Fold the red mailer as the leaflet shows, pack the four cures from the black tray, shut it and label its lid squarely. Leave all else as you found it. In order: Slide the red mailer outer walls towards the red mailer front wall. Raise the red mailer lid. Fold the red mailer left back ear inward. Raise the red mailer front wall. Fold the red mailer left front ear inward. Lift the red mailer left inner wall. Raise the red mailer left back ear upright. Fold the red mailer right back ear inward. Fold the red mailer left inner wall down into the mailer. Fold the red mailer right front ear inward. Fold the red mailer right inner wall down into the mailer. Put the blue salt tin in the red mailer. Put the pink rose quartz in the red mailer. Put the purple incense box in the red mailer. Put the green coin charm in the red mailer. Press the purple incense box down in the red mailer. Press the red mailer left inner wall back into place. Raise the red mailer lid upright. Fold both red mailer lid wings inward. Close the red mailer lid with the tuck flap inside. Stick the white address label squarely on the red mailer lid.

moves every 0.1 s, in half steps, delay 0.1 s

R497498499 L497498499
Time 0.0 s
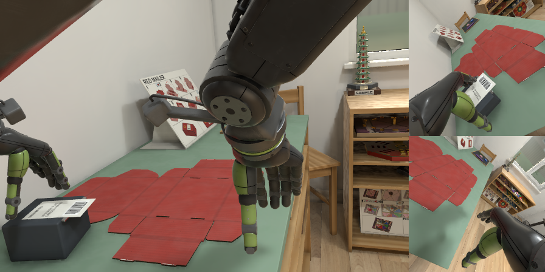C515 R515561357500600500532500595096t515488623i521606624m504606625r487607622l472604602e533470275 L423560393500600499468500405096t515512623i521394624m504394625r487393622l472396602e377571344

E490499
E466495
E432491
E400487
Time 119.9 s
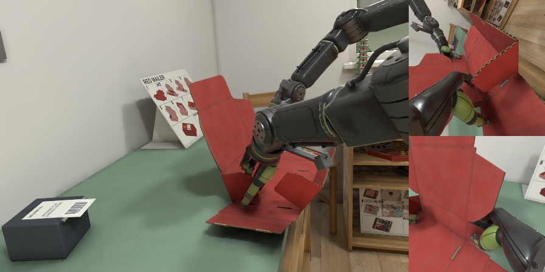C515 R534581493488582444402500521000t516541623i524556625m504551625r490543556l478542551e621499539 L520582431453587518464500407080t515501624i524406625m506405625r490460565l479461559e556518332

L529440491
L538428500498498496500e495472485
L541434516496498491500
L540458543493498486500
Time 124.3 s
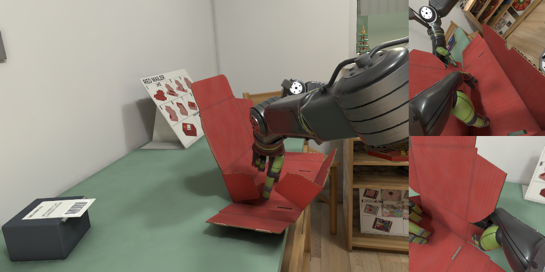C515 R535581493487582444402500522000t513541623i522555624m504551625r490543556l478542551e640550512 L533586445480598509469502405084t514503624i523399624m506410625r490460559l479460554e552523349

Rt498519492i498487494m501490494 Lt501495501m500498500r500499502l500500501
R495504494t499507498i500495499m501497499 Lr500500503l500500502
R496504495499500498500t500499500i500501500m500501500 Ll500501502
R500506504496502495500t500497500i500503500m499503500 Lt501493501
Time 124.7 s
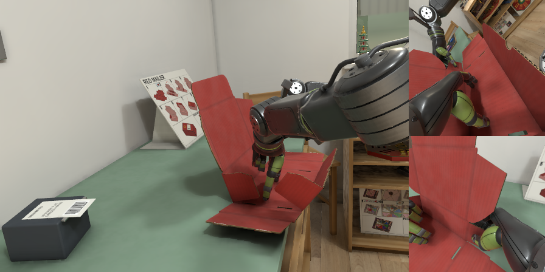C515 R535582493488582444402500522000t514540624i523556625m505552625r490543556l478542551e639550512 L533586446480598509469502405085t514504624i523400624m506407625r490459561l479460555e552523349

R503506512492504493500t499495500i500504500m499505500 Lt501492501i500508502m500501500
R507504519494504492500t500482500i500515500m499517500r500498503l501498502 Lt501491501r499499499l500499499
R508500523494504492500t501470500i501530498m500527500r500499503l501497504 Lt501492501
R508500523494506492500t501469501i500536498m501529501r500498506l500499504
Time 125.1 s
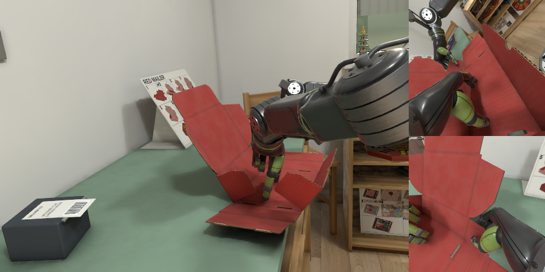C515 R536582496490580441403505524024t514528624i523568626m503564625r490542558l478541552e639549513 L533586445480598509469502405084t514503624i523399624m506408625r490459561l478460555e552523349

R508500521491506491500i501523499m502522500r500499504l500499503
R508500521491504491500i500505501m502513500
R508498521494504492500i501496501r500500502l500500502 Lt501493501i501508502
R509498518494506492500m501502500r500500502l501500502 Lt501494501
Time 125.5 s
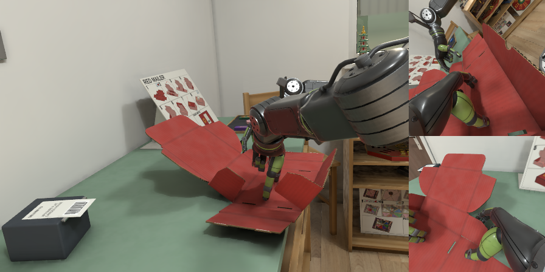C515 R539582500493577437405513527077t514502625i523596625m505591626r490541562l478539556e640548515 L533586445480598509469502405084t514503624i523399624m506408625r490458561l478460555e552523349

R508498516493506490500i500497500r500500502
R508498516493504490500i500497500r500500502l501500502
R510494513495504494500l500500502 Lt501493501
R523482492509500500500i500499500
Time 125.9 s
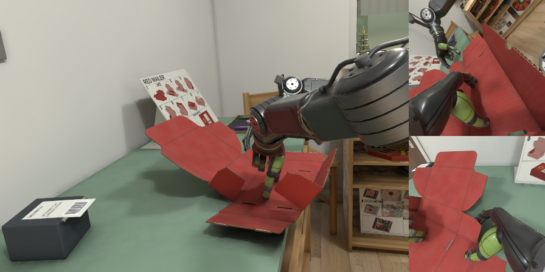C515 R541581504495574433407520529076t514501625i524592625m506592626r490541565l479539559e641547517 L533586445480598509469502405084t514503624i523399624m506408625r490458561l478460555e552523349

R530466466524496509500 Lt501492501
R524462449532496511500 Lr500500499
R511468439531496510500
R498474435533496504500
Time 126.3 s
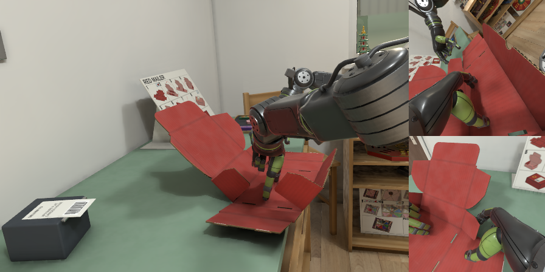C515 R546575497491585447405510531076t514501625i523592625m506592626r490541566l478539559e648548517 L533586445480598509469502405084t514503624i523399624m506408625r490459560l478460555e552523349

R485480432532496498500i501500501
R471492439531492496500
R462506447533490495500
R460518457533488495500
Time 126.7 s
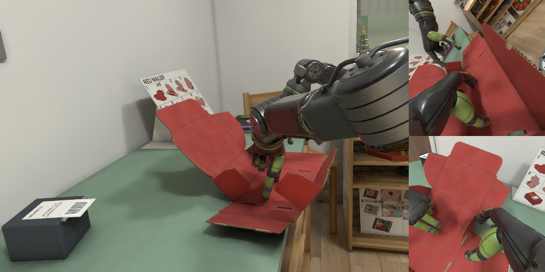C515 R543573485494595468404503529076t514501625i523592626m506592626r490541566l478539559e638549512 L533586445480598509469502405084t514503624i523399624m506408625r490459560l478460555e552523349

R461530461531488496500
R467546467523490498500
R474554473515492499500
R486538485i501500499
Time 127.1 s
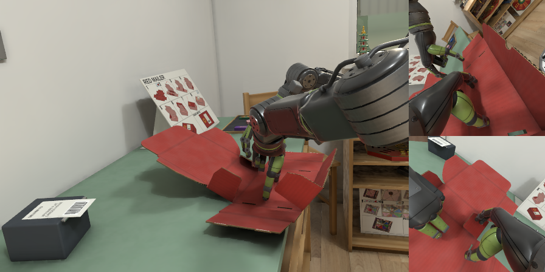C515 R536581477498599488402500522076t514501625i524592626m506592626r490541566l478539559e629550505 L533586445480598509469502405084t514502624i523399624m506408625r490459560l478460555e552523349

R498510496 Lt501494501
R514476511496504500500i500500499
R526450523489506501500 Lr500500501
R533450533479508501500
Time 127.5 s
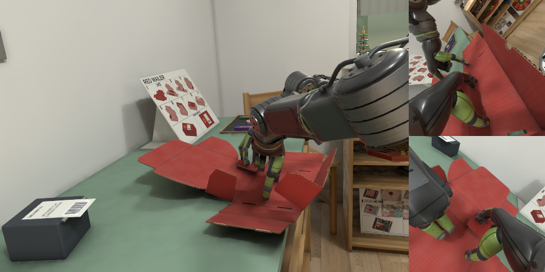C515 R537580477497599487403500522076t514501625i524592625m506592625r490541566l478539559e632550507 L532586445480598509469502405084t514502624i523399624m506408625r490459560l478460555e552523349

R537464536471510500500
R538480537470510501500
R537490540469510504500
R532502549469506504500 Lt501493501r500500499
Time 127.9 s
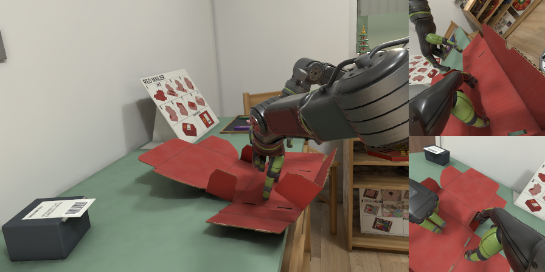C515 R545573484494595468404503529076t514501625i524592625m506592625r490541566l478539559e643550513 L533586445480598509469502405084t514503624i523399624m506408625r490459561l478460555e552523349

R523510553470504503500
R510508535480502500500
R502504513
R496500502
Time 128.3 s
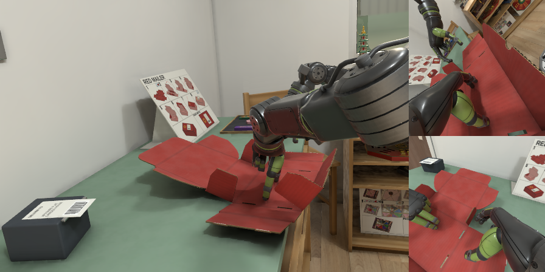C515 R550573492491588453405506530076t514501625i524592625m506592625r490541566l478539559e650548517 L533586445480598509469502405084t514503624i523399624m506408625r490459560l478460555e552523349

R497500499500500500500
hold
R499502498
R514504491505492502500
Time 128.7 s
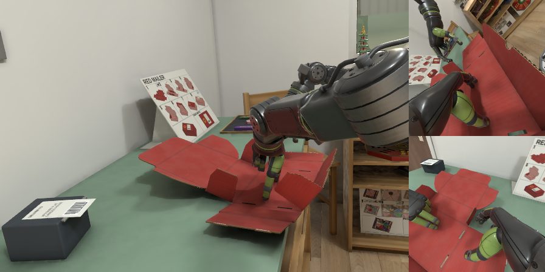C515 R550573492491587452405506530076t514501625i524592625m506592625r490541566l478539559e651548517 L533586445480598509469502405084t514503624i523399624m506408625r490459560l478460555e552523349

R528506484513482505500
R528506484517474507500
R521504488520470508500
R516504488520468510500
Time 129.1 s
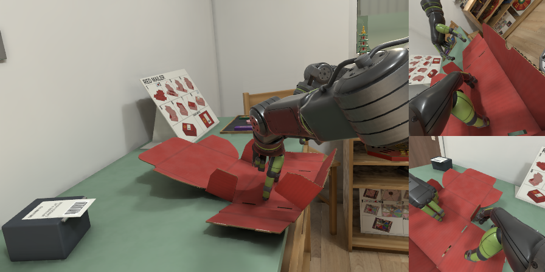C515 R555574490493591460401500517076t514501625i524592625m506592625r490541566l478539559e655546520 L533586445480598509469502405084t514503624i523399624m506408625r490459560l478460555e552523349

R514504487520468510500
R512506483521468508500
R507506481521468508500
R504508480520468508500
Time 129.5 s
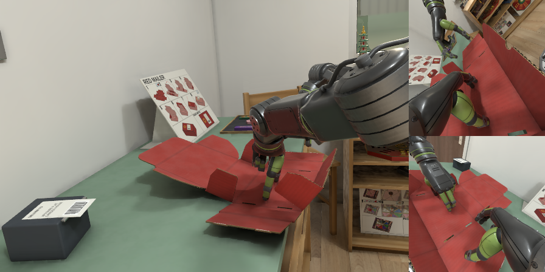C515 R558575487494596474401492492076t514501625i524592625m506592625r490541566l478539559e656544523 L533586445480598509469502405084t514503624i523399624m506408625r490459560l478460555e552523349

R501508479520468508500
R497508479520468510500
R495508480520468510500
R493510481521470508500
